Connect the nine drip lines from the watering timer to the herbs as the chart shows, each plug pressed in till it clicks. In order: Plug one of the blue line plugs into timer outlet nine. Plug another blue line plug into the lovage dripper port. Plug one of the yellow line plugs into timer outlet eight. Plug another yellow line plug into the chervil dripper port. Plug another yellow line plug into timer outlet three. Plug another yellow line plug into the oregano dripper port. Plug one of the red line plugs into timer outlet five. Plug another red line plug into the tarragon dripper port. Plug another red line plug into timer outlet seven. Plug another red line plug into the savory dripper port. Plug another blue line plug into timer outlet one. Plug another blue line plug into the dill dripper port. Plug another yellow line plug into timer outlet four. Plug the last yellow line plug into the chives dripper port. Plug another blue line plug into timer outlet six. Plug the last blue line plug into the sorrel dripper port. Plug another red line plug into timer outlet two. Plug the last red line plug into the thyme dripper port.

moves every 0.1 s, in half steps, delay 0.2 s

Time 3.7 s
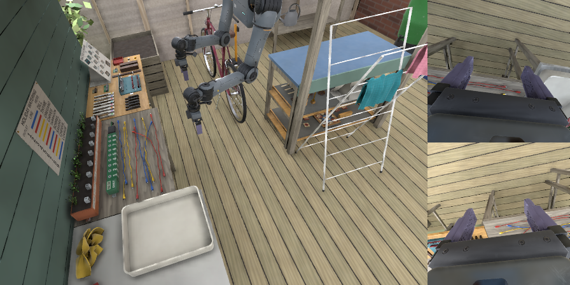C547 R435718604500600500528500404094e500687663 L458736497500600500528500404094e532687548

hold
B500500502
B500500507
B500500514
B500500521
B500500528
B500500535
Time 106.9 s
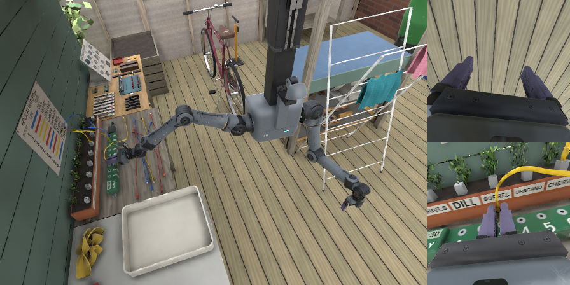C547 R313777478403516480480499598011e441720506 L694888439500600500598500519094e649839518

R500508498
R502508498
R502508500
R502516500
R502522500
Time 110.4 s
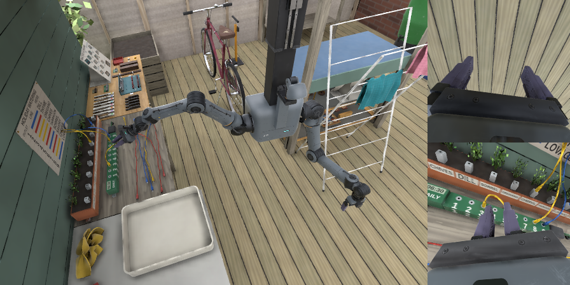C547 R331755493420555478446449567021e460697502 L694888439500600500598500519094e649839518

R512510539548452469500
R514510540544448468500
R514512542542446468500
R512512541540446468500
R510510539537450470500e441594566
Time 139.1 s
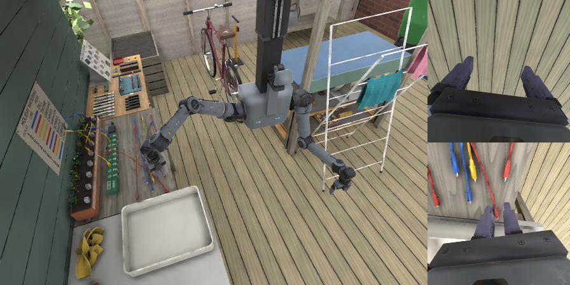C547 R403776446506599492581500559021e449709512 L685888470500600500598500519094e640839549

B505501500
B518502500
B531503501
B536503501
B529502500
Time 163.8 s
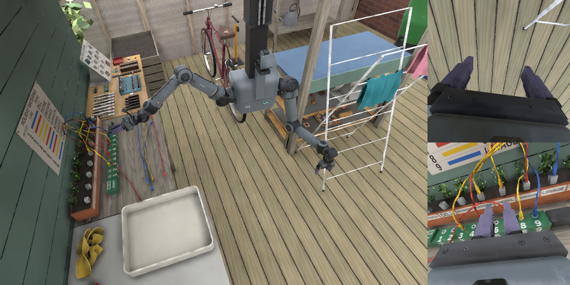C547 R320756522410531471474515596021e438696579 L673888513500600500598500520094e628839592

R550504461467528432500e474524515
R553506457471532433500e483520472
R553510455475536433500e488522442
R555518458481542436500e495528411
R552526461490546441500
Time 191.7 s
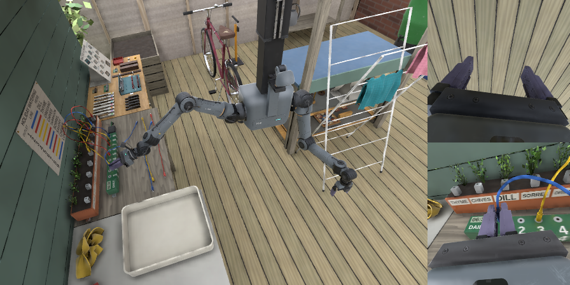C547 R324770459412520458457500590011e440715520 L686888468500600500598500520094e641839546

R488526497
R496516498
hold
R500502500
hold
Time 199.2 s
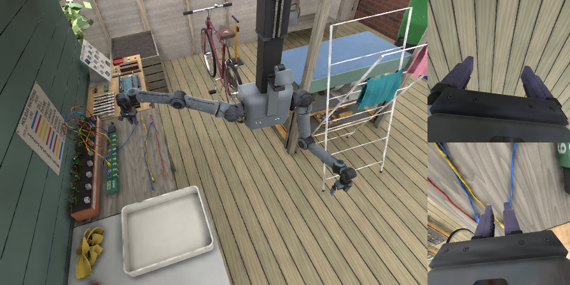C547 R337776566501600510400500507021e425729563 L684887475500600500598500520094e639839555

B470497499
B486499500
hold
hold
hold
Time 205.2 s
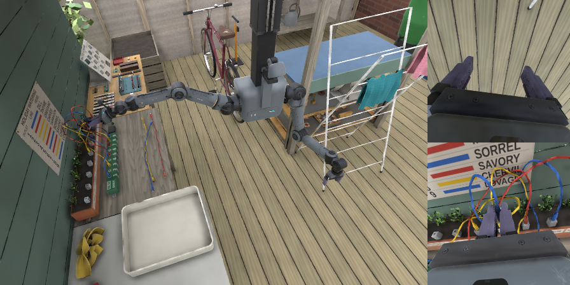C547 R291737518408526471470500595011e430715554 L680888488500600500598500520094e636839564

B555505500
B559505500
B558505500
B553505500
B546504500
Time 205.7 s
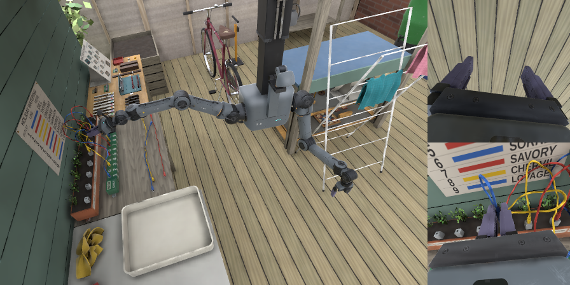C547 R300737488408526471470500595011e438715526 L689887456500600500598500520094e644839536

B535503500
B521502500
B508501500
R497500510
hold
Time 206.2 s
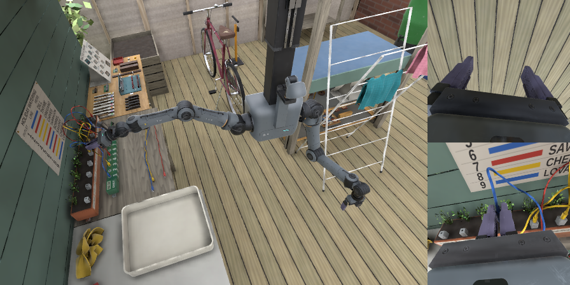C547 R305737471408526471470501595011e443715510 L694887439500600500598500520094e649839520

hold
hold
hold
hold
hold
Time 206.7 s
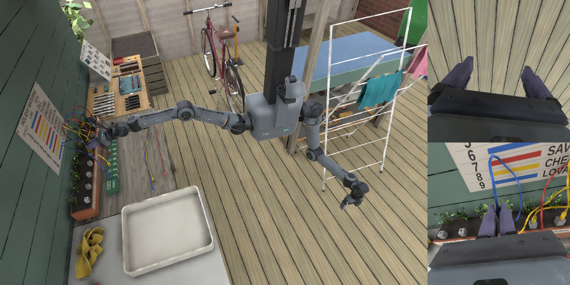C547 R304737473408526471470500595011e443715510 L694888441500600500598500520094e649839520

hold
hold
hold
R498510486500500504500
R493524469497500508500
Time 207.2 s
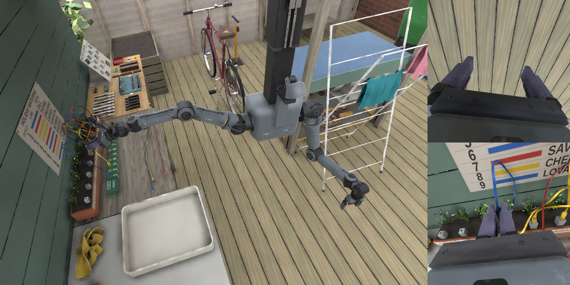C547 R304737473408526471470500595011e443715510 L694888441500600500598500520094e649839520

R490544443497500512500
R484556424494500515500
R478564425494500515500
R474560439497500514500
R474552461
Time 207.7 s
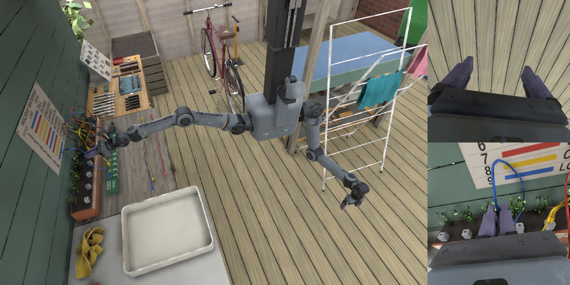C547 R301747459406516470470500595011e438729501 L694888441500600500598500520094e649839520

R477540486500500504500
R486526499
R494516501
hold
hold
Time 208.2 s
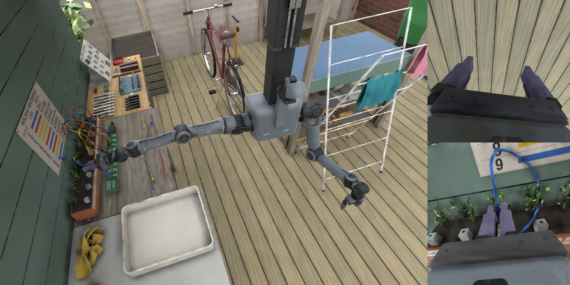C547 R296759452405511470470500595011e434750497 L694888442500600500598500520094e649839520

hold
hold
hold
R504506496
R507510493
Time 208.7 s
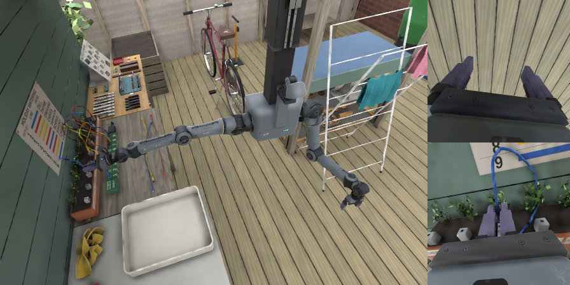C547 R296759452405511470470500595011e434750497 L694888441500600500598500520094e649839520

R505508494
R502508498
R502512500
R504522502
R506530503
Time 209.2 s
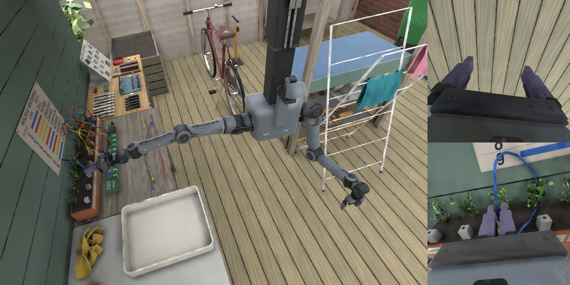C547 R297761451405510470470500595011e434747497 L693888441500600500598500520094e649839520

R508536503
R508540503
R508542503501500494500
hold
hold
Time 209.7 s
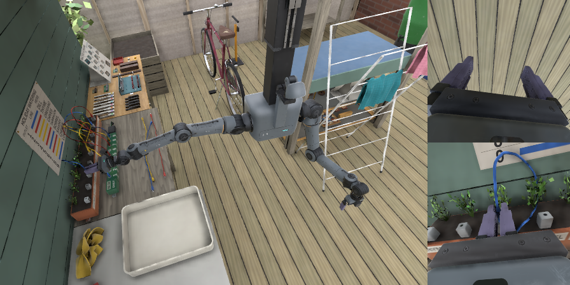C547 R297763451405507470470500595011e434745498 L692888441500600500598500520094e649839520

R504518504500500496500
R500504504500500500510
R498502504
hold
hold
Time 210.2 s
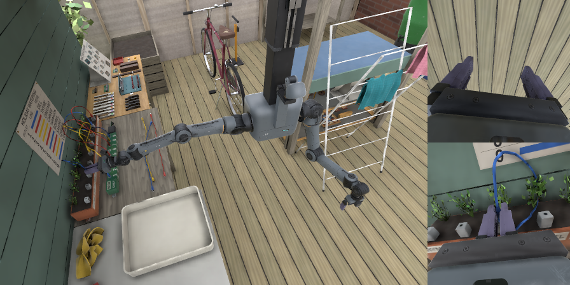C547 R297763451405507470470500595017e434749497 L694888441500600500598500520094e649839520

R500498498
R510496497
R520490502
R535472512
R552458520498502496500
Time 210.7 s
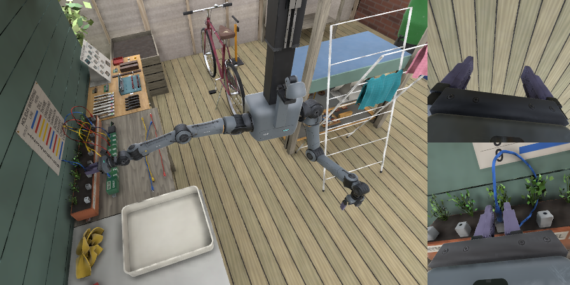C547 R299762452405507470470500595021e435742498 L694888441500600500598500520094e649839520

R564448519491502487500
R573456514485502472500
R580476506477504455500e550402538
R583496497468504440500e544426545
R583510491463504432500
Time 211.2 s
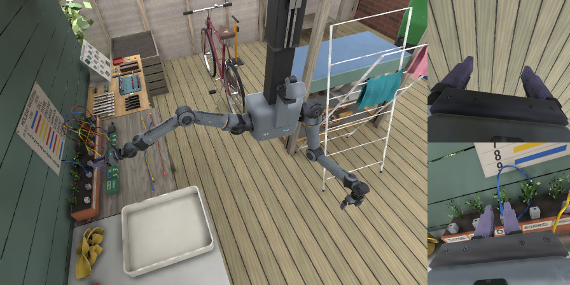C547 R315752456406518470472513595021e447710506 L694888441500600500598500520094e649839520

R586514489461506428500
R588514489463506428500
R590516487463508428500
R590522489471518431500
R589530491481528432500
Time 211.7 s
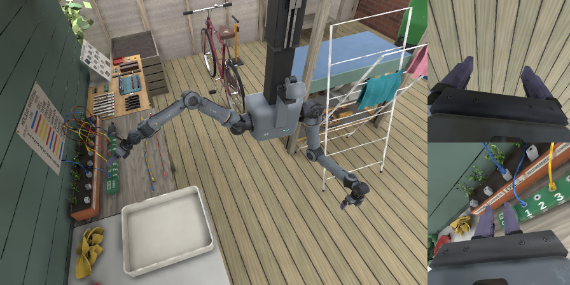C547 R338755455430560461500554584021e452701522 L694888441500600500598500520094e649839520

R589538493491538433500
R589546495501546434500
R591548496507550434500
R593548496509550435500
R589546495509546439500
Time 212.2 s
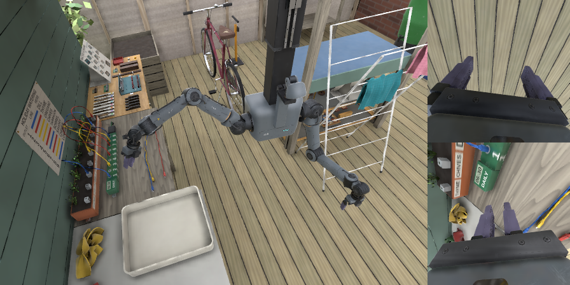C547 R362765454466589471560545566021e453701517 L694888441500600500598500520094e649839520

R579538494508542445500
R559528494504532458500
R537518496503520474500
R518510498501508486500
R506502499501502494500
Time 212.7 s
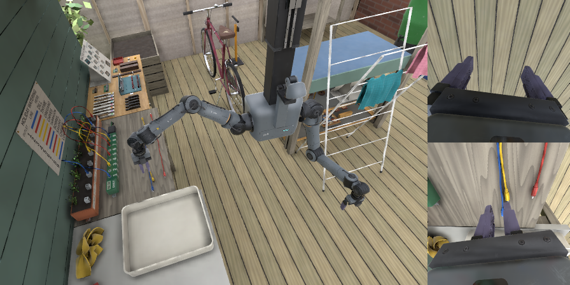C547 R382774454502599483592504538021e451705508 L694888441500600500598500520094e649839520

hold
hold
R500512500502498504500
R502528500503498512500e502492522
R504546502504496521500e500490538
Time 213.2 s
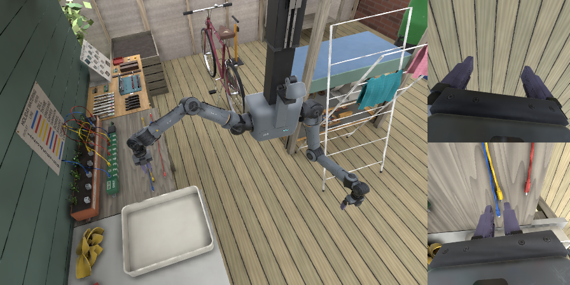C547 R384775454506599484593501536021e451705508 L694888441500600500598500520094e649839520

R506556503503496526500e498494542
R506556501504496523500
R502550500502496516500
R498538498501498510500
R496526496
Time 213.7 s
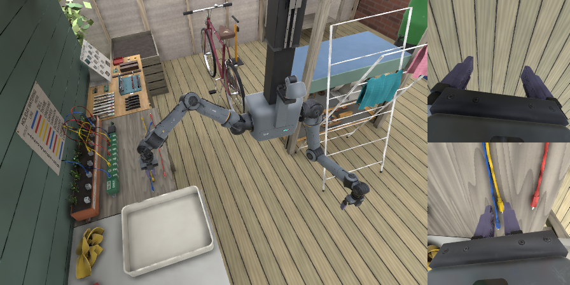C547 R385789454488598487590517540021e450704516 L694888442500600500598500520094e649839520

R496516498
R498510500
hold
R500504500500500500478
hold
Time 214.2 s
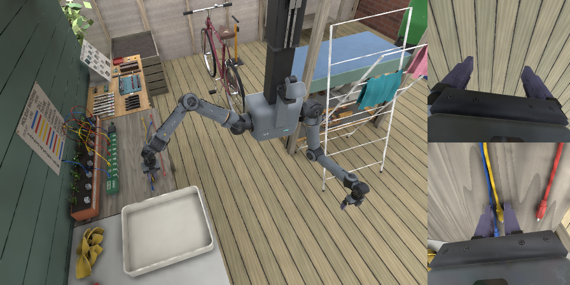C547 R384794453485598487589519540022e448706516 L694888441500600500598500520094e649839520

hold
hold
hold
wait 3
R500492502
R500480504
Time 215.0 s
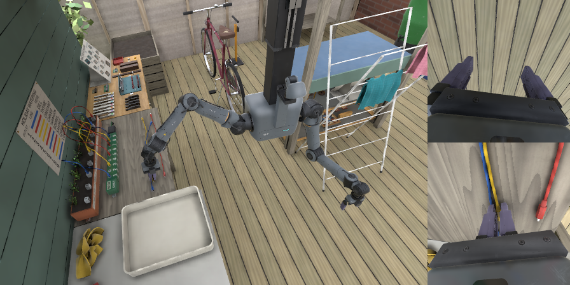C547 R384794453485598487589519540011e448706516 L694888441500600500598500520094e649839520

R497460508500502500500
R493444509500504500500
R487436509500506500500
R479438508500508498500
R462452502500514500500
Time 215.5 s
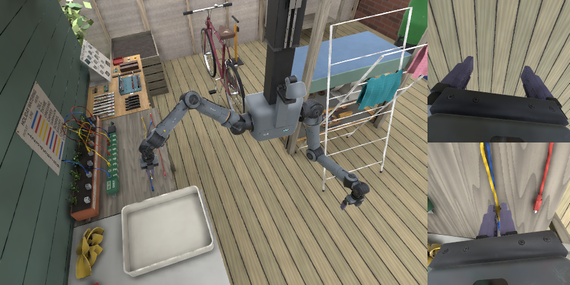C547 R383783455484598487590520538011e452702516 L694888442500600500598500520094e649839520

R446474494502518500500
R441504486502518500500
R446528480500518500500
R462550482500514502500
R481558488500508502500
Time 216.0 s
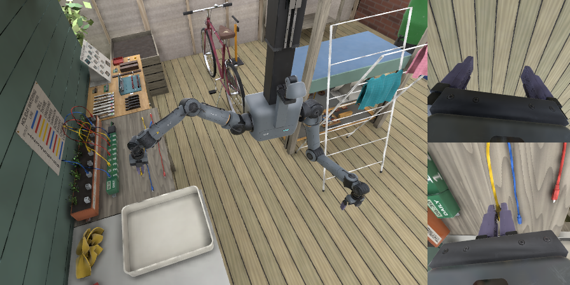C547 R368780452483598491596518522011e449708502 L693888441500600500598500520094e649839520

R501552492498500500500
R517542496498494500500
R522530498500492500500
R524522501500492500500
R518514500500494500500
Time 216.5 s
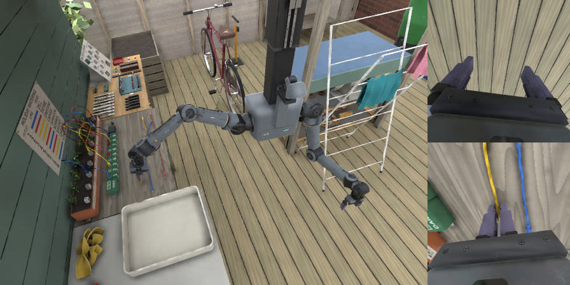C547 R370792451483598490595519524011e445713504 L694888442500600500598500520094e649839520

R512508501500496500500
R506504501
R502502500500498500500
hold
hold
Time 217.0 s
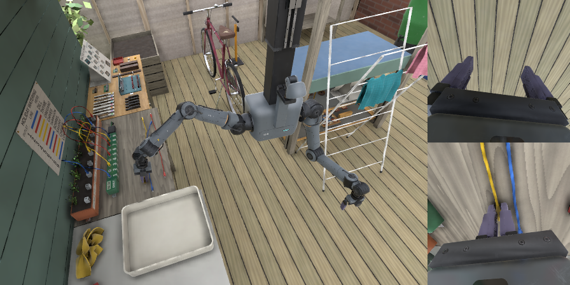C547 R373794451483598489594519527011e445712507 L694888441500600500598500520094e649839520

R500500500500500500510
hold
hold
hold
R500498500
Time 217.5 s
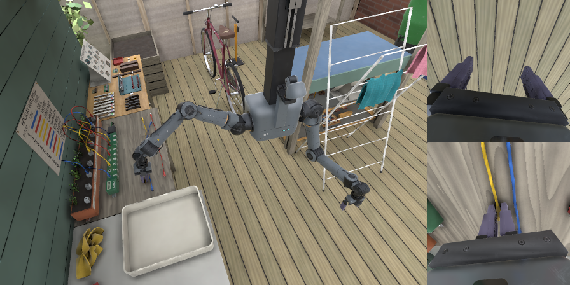C547 R373794451483598489594519527021e445712507 L694888441500600500598500520094e649839520

R502492500
R504482500
R511468495500500498500
R518458486503500494500
R527452471503500488500
